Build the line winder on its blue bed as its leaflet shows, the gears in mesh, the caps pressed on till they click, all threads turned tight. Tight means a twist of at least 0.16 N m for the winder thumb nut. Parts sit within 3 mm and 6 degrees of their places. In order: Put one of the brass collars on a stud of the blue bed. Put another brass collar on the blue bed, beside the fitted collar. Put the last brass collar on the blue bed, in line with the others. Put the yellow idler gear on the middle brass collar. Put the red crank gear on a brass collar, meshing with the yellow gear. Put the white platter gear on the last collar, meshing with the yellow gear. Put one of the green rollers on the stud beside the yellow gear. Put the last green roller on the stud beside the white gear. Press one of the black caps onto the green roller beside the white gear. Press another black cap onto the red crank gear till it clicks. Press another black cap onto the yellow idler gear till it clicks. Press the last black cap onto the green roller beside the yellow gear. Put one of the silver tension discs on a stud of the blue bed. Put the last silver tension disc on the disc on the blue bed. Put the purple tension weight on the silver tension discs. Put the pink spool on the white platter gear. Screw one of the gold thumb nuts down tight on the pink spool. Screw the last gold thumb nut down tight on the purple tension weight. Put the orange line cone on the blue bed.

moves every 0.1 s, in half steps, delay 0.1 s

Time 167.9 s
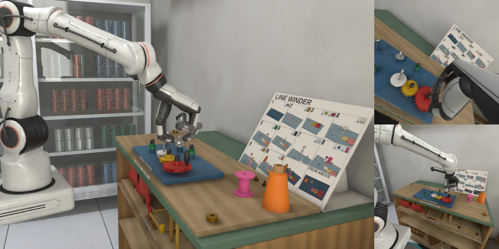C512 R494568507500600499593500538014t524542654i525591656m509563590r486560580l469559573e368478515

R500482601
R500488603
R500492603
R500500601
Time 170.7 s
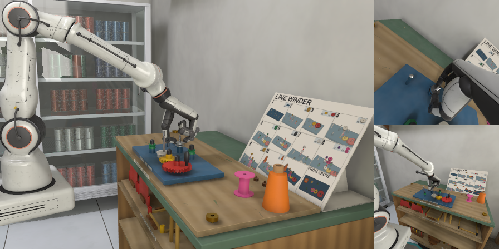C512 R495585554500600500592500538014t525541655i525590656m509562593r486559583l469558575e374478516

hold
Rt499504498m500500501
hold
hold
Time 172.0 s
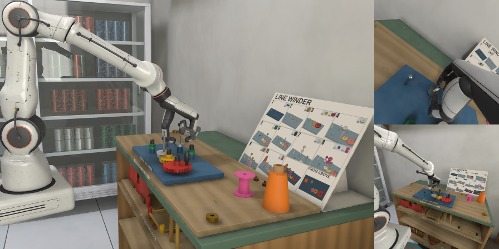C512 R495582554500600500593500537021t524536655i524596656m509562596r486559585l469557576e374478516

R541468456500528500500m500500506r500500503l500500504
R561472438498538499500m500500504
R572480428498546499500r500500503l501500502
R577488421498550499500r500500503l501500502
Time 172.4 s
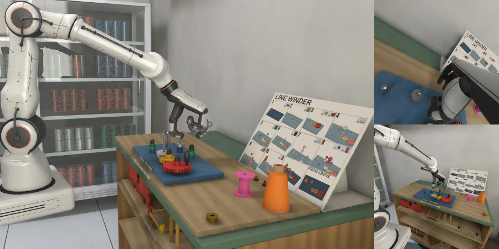C512 R507576541500600501599500510026t523533655i524599656m509562605r486558589l469557582e378479517

R580492418498552499500r500500503
R579496420496550499500r500500503l501499502
R581500416496552499500
R579504420496552499500r500499502
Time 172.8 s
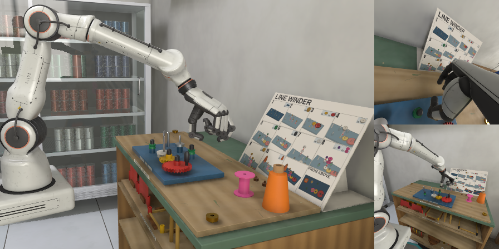C512 R525575524499600502596502472026t523533655i524599656m509562605r486558592l470556584e393482517

R579506420496550499500
R579510420494550498500
R578514417494552498500
R578516419496552499500
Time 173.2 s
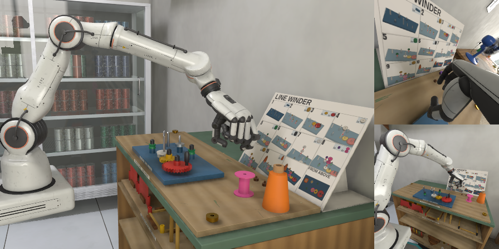C512 R542577507499600501579502438026t523533655i524599656m509562605r486557593l470556584e412490517

R578518419496550499500
R569522429496544499500
R565524433496542499500
R557528443496538499500
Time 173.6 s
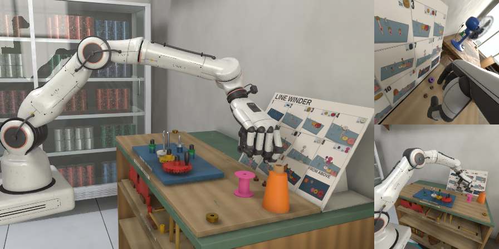C512 R556581492499600501556502417026t523533655i524599656m509562605r486557593l470556584e429502516

R550534449496532499500
R537536461497524497500
R520534476499514497500
R508520490498506499500
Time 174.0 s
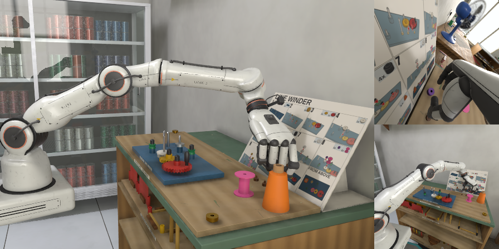C512 R566589482500600501536501407026t523533655i524599656m509562605r486557593l470556584e446525513

R503508497
hold
R497498501
hold
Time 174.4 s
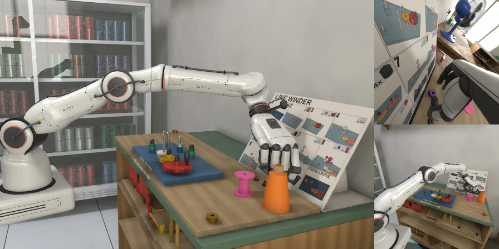C512 R567590482500600500535500406026t523533655i524599656m509562605r486557593l470556584e447527513

hold
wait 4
R496506500t501503500i500497500
R495516502i500498500
R495522502
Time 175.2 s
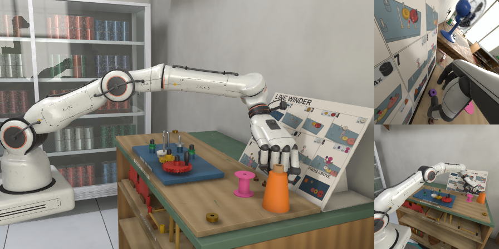C512 R567592482500600500535500406023t524536655i524598656m509562605r486557593l470556584e447526513

R497524501t500502500i500498500
R498520499t500504499i501496499m500500497r500500497l501500498
R498516499t500500499i500499500m500500501r500500501l501500500
R497506501t500499500r500500501l500500501
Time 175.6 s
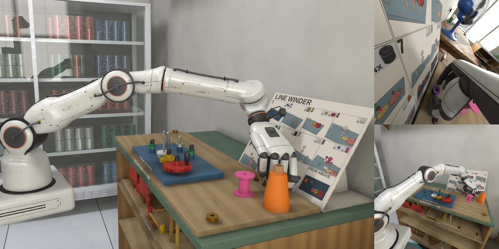C512 R567597482500600500535500406018t524538654i524595656m509562604r486557592l470556583e447526513

R497500501m500500502
Ri500501501
Ri500501501
Rt500503500i500498500
Rt501509500i501492500
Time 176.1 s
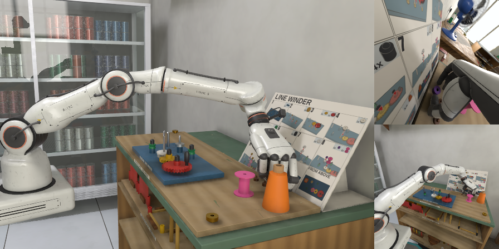C512 R567597482500600500535500406020t524538654i524595656m509562606r486557594l469556585e447526513

Rt500501500i500499500
Rt500502499i500498499m500500498r500500498l501500498
Rt500503499i500497499m500499495r500500496l501501496
Rt501505499i501496499r500500496
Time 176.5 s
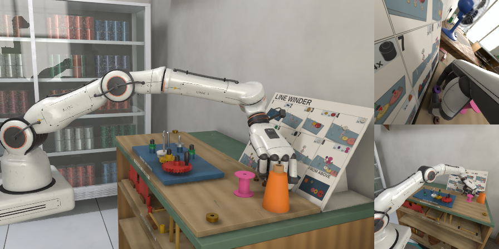C512 R566598482500600500535500406012t524543654i525591655m509561603r486557591l470556583e447526513

Rt501504499i501496499m500500495r500500496l501501496
Rt500504499i500497499m500500495r500500496l501501497
R497494501i500497499m500500496r500501496l501501497
R497488501t500504499i500496499m500500496r500501496l500501497
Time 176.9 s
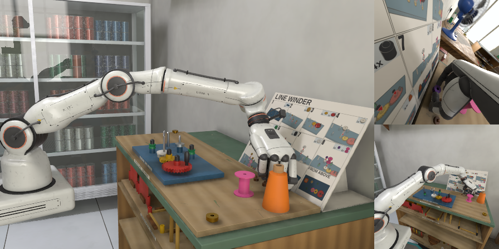C512 R566598482500600500535500406008t525545653i525589655m509561597r486557587l470557578e447526513

R497478503m500500496r500501496l500500497
R490468509i501495499m500500496r500501496l500501497
R480460518m500501497r499501497l500501497
R463454535t500505499m500501497r499501497
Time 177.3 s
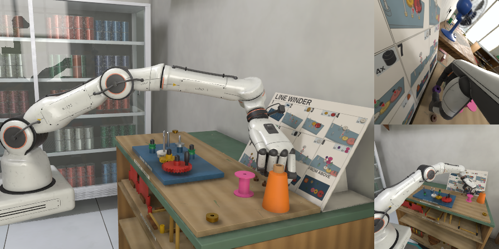C512 R565592484500600500535500406008t525546654i525588656m509561592r486559581l469559574e445522514

R448452550m500502498r499502498l500501498
R436452563
R429456571
R424460573
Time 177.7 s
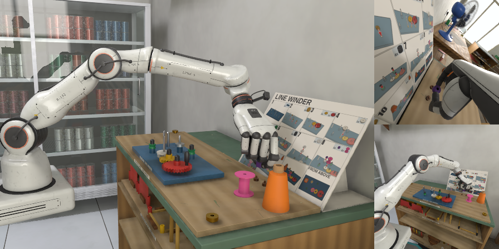C512 R554584494501600500535499406008t524546654i525588656m509563590r485560580l469560572e436510518

R420462576
R422466577
R421470578
R422474577
